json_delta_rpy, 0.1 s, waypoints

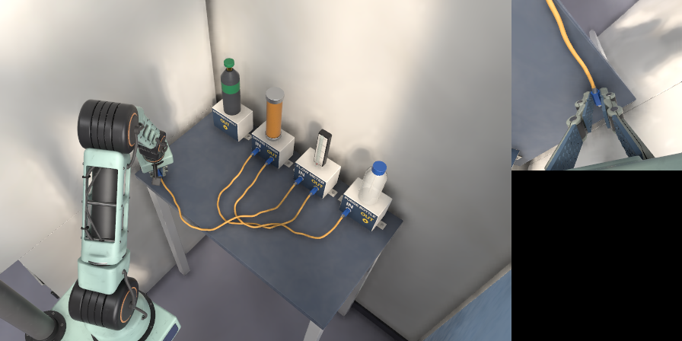R 462 266 28, 18 26 -95, -83 56 0, 14. Base. Camera -61 -420 1167, 49 30 -82, 51 -86 0

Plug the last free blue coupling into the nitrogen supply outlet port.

{"arm": {"position": {"x": 11.3, "y": -4.6, "z": 24.0}, "rotation": {"roll": 0.0, "pitch": 0.0, "yaw": -5.5}, "grip": 0.00}, "base": {"forward": -0.1, "left": 0.0, "turn_left": 0.0}}
